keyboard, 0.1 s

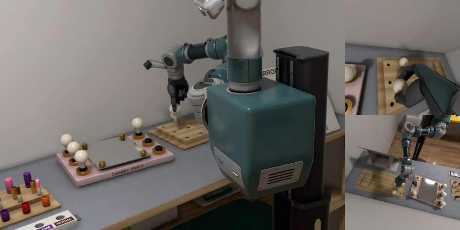R -28 547 1684, -2 97 -25, 8 25 96, 37, tips 15 19 124, 24 71 125, 6 72 126, -10 42 56, -22 41 51. Base. Camera 677, -2 32 95, 100 7 0

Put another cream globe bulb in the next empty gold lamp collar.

> a6 r1 s7 q12 x15
